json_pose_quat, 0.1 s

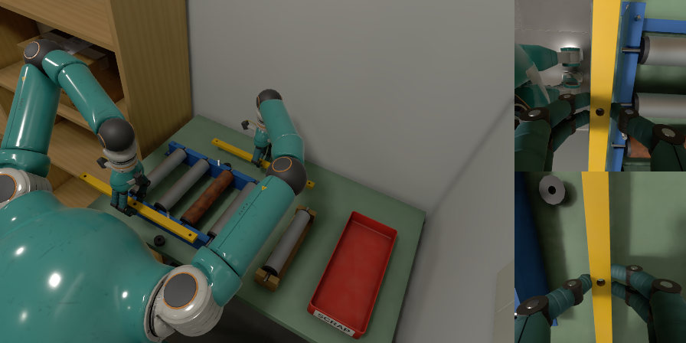R 655 -93 53, 0 0 -100, 100 1 0, 16, tips 0 -16 144, 12 17 146, -12 17 146. L 262 73 122, 1 1 -100, 100 1 1, 16, tips 0 17 144, 12 -16 146, -12 -16 146. Base. Camera -118 -433 861, 64 29 -71, 49 -87 9
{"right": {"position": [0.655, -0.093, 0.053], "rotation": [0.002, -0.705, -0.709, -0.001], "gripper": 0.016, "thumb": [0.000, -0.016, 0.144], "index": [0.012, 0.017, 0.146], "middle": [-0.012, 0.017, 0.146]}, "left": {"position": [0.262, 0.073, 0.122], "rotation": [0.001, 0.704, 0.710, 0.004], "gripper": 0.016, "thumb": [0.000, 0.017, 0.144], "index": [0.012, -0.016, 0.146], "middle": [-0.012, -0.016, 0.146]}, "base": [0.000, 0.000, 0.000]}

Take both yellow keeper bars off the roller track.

{"right": {"position": [0.655, -0.093, 0.025], "rotation": [0.000, -0.705, -0.709, -0.002], "gripper": 0.001, "thumb": [0.000, 0.003, 0.136], "index": [0.012, 0.001, 0.140], "middle": [-0.012, 0.000, 0.140]}, "left": {"position": [0.262, 0.073, 0.123], "gripper": 0.001, "thumb": [0.000, -0.008, 0.132], "index": [0.012, 0.004, 0.137], "middle": [-0.012, 0.004, 0.138]}}
